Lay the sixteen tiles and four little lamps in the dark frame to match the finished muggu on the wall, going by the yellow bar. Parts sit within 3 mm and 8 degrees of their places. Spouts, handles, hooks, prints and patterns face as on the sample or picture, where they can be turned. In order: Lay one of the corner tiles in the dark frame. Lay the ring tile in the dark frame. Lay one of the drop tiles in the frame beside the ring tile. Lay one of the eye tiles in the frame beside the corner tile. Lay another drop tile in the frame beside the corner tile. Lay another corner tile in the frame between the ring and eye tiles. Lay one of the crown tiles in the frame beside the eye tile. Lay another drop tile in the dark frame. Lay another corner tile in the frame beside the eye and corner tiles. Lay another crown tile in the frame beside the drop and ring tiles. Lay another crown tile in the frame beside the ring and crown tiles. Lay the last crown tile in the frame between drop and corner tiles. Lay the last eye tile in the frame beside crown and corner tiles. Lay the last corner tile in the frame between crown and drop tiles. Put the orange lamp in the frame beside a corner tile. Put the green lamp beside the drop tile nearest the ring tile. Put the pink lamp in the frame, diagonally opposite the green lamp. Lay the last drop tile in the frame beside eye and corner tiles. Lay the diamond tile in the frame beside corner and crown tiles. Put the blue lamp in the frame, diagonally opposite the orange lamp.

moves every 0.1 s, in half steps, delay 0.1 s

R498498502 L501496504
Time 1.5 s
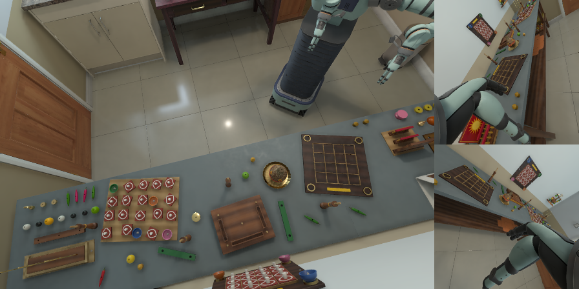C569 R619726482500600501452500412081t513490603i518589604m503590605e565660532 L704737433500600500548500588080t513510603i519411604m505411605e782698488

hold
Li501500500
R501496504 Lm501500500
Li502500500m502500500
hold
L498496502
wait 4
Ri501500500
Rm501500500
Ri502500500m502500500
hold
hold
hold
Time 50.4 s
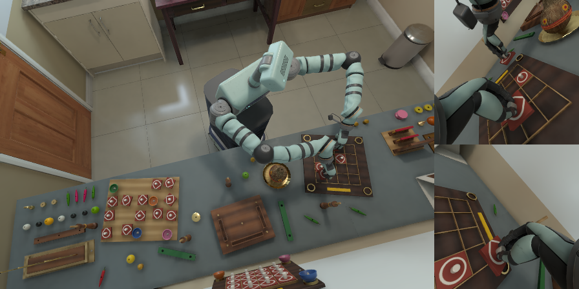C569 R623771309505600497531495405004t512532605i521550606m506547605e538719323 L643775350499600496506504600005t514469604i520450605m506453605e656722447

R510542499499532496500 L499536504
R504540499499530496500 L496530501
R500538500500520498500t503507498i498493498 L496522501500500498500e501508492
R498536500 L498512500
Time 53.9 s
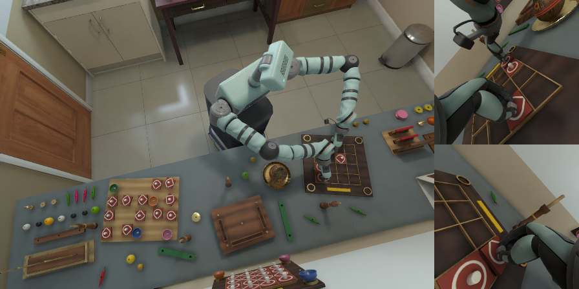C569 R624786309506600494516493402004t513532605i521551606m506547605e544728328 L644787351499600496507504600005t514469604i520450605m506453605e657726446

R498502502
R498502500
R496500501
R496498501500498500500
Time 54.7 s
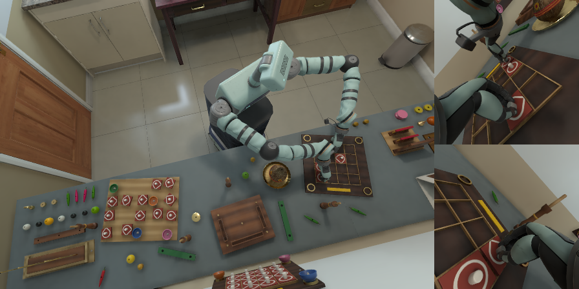C569 R625787309506600494517493402005t513532605i521551606m506547605e544729328 L644787351499600496507504600005t514470604i520450605m506453605e657726446

Rt500499500i500501500m500501500 L498498500t500501500i500499500m500499500
R496494501i500502500m500502500 L498494500t500501500m500498500
R496476501t500498499i500502499m500503500 L496478501t500502500i500498500m500497500
R494454499t500498500i500502500m500503500e500474500 L496456499500498500500t500502500i500497500m500497500
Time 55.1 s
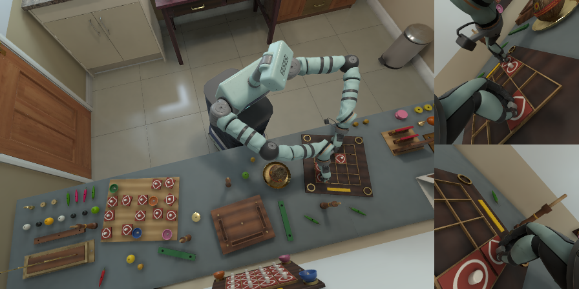C569 R625786309506600494517493402008t512530605i521553606m506549605e543728328 L644786351498600496507504600009t513471605i521448606m506451605e657726447

R479436493t500494500i500505500m500506500 L492436487502496500500t500506500i500494500m500493500
R459426484502500502500t500489500i499508500m500510500 L484424472502494500500t500509500i500491500m500490500
R437436471i499506499 L476428449502492498500i499494500m500491500
R422454463503500504500 L472440431504490497500
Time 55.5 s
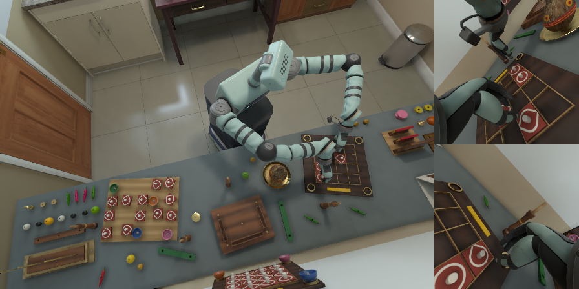C569 R617772305506600494517493402025t512521605i520559606m506558605e535718321 L641771344499600497502503600025t513479605i520440606m506442605e656721441

R413470458 L466452422504492499500
R409476457503498504500 L466458418502492500500t499501500
R407478459505498503500 L466464422500492498500e475484413
R409478459 L469468430500492498500
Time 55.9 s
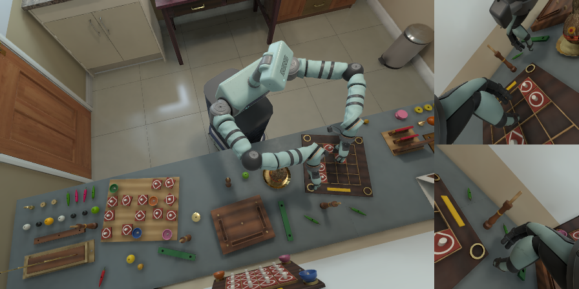C569 R598767296504600496519496402029t512519605i520560605m506560605e517712311 L634763327499600500496500600028t513481605i520440606m506440605e652717422

R409480459503500504500 L476474447500494498500
R409480457503500504500e418486480 L483480464500496498500
R409480457503500504500 L489488481
R411480459503500504500
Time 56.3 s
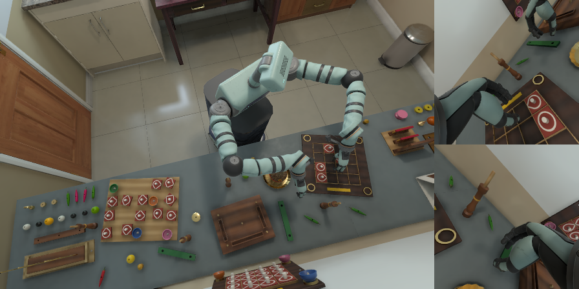C569 R578763286502600498519498402029t512519605i520560605m506560605e497709306 L630759318500600500493500600028t512481605i520440606m506440605e648715413

R415482462503500504500
R422482465503500504500
R437484473
R457488482
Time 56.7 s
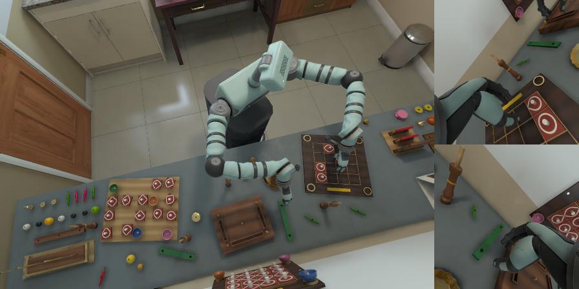C569 R561759279501600500519500402029t512519605i520560605m506560605e480708306 L630759318500600500493500600028t512481605i520440606m506440605e648715413

R478492491
hold
hold
hold
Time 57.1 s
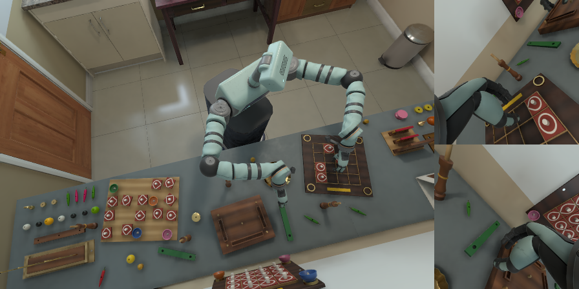C569 R558759277500600500519500402029t512519605i520560605m506560605e478708306 L630759318500600500493500600028t512481605i520440606m506440605e648715413

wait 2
R501498504 L500496502
R503498504
L501498504
hold
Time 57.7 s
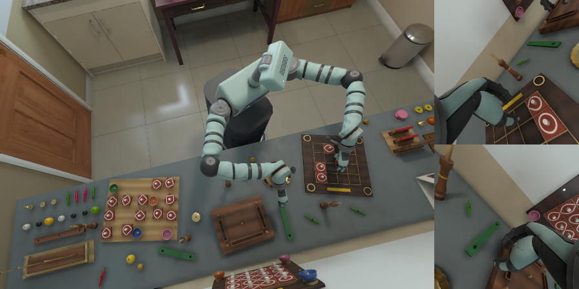C569 R559759278500600500519500402029t512519605i520560605m506560605e478708306 L630759318500600500493500600028t512481605i520440606m506440605e648715413

hold
R498496502
B500498498
B500490490
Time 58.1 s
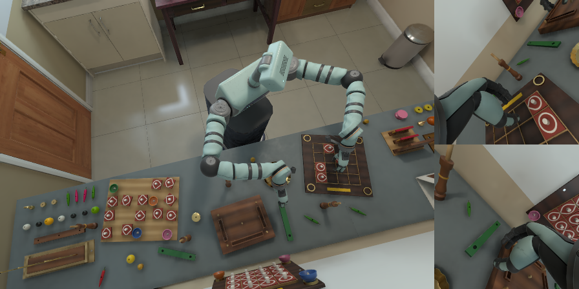C569 R558759277500600500519500402029t512519605i520560605m506560605e478708306 L630759318500600500493500600028t512481605i520440606m506440605e647715413

B499480478
B498470467
B497460456
B496452447
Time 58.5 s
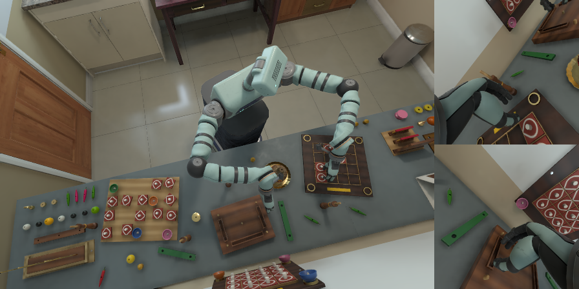C569 R532759268500600500510500400029t512519605i520560605m506560605e454708304 L608759301500600500503500600028t512481605i520440606m506440605e633715393

B495446440
R499496504500498500500 B494440434
B493436430
B493434428
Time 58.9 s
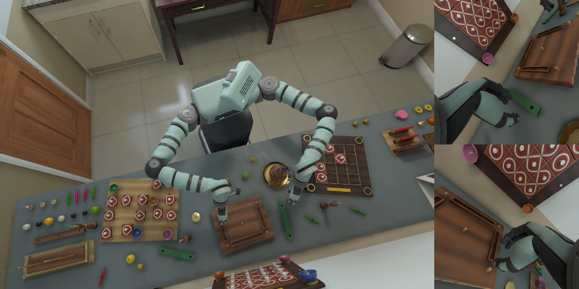C569 R475759255500600500490500400029t512519605i520560605m506560605e406708306 L555759273500600500522500597028t512481605i520440606m506440605e600715359

B493434427
B493436429
L501496504 B493439433
B494443437
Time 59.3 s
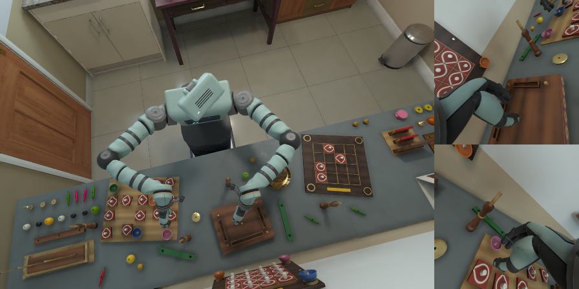C569 R410759256500600500469500405029t512519605i520560605m506560605e355708320 L492759255501600500543500590028t512481605i520440606m506440605e555715330

B495450444
B497458453
B498466463
B498476473
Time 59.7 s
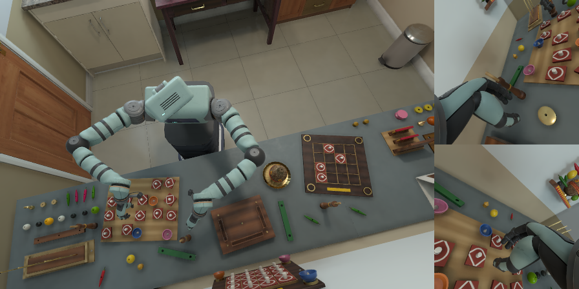C569 R367759264501600500455500410029t512519605i520560605m506560605e322708335 L448759251501600500556500583028t512481605i520440606m506440605e522715315

B499486485
hold
hold
hold
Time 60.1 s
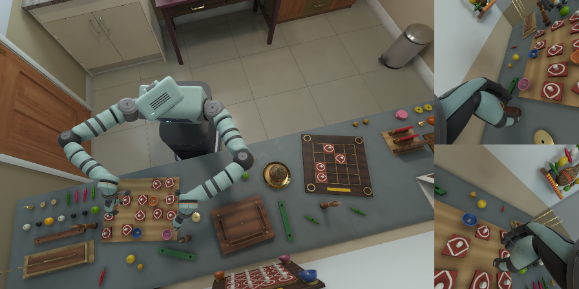C569 R360759266500600500453500412029t512519605i520560605m506560605e317708339 L441759251500600500558500581028t512481605i520440606m506440605e515715314

hold
hold
R496496503
hold
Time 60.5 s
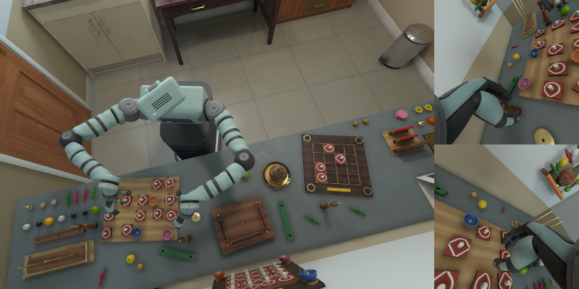C569 R360759266500600500453500412029t512519605i520560605m506560605e316708339 L441759251501600500558500581028t512481605i520440606m506440605e515715313

hold
hold
hold
R499506492 L483506507500496500500
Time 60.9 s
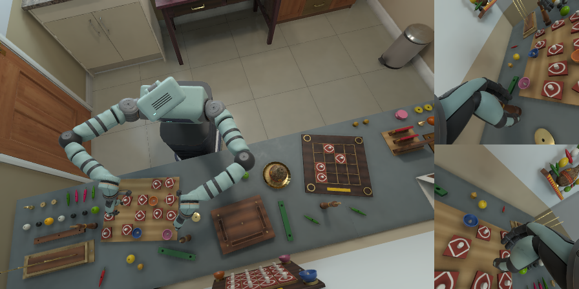C569 R360759266500600500453500412029t512519605i520560605m506560605e316708339 L441759251500600500558500582028t512481605i520440606m506440605e515715313

R499516482 L463516510500490500500
R497526468 L443528513500484500500
R496536458500498500500 L430536517500480500500
R497542452 L422540520498478500500
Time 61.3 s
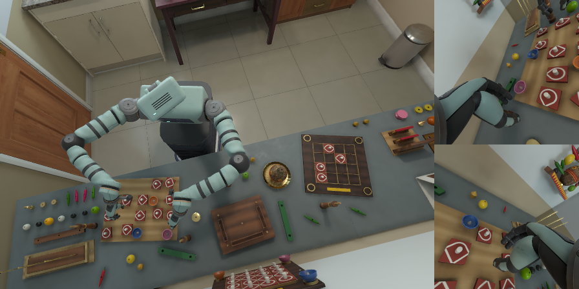C569 R360765259500600501454501411029t512519605i520560605m506560605e319712335 L430765253501600500548499587028t512481605i520440606m506440605e506716310

R497544450498498500500 L420540520498476500500
R497544450 L418540520500476500500
R497542450498498500500 L420540520500478500500
R497540454 L424540519498480500500
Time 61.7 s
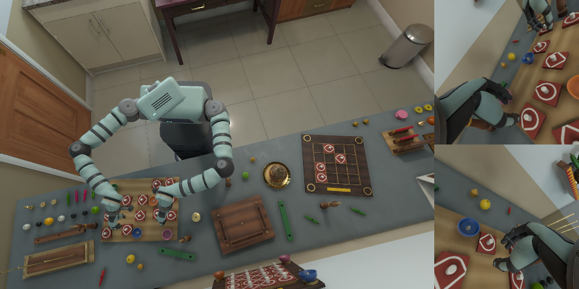C569 R359776247500600501455501411029t512519605i520560605m506560605e325720328 L412775257501600500532499595028t512481605i520440606m506440605e488719306

R498534460 L432536518498480502500
R500524470 L447526514498484502500
R501514482498498500500 L463516512500490500500
R501504492 L483506507
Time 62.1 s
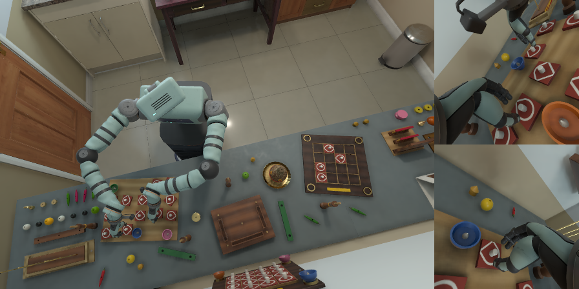C569 R358782240500600500455500410029t512519605i520560605m506560605e329725325 L399782260501600500521500598028t512481605i520440606m506440605e474722306

hold
L503498504498500502500
hold
L502496502
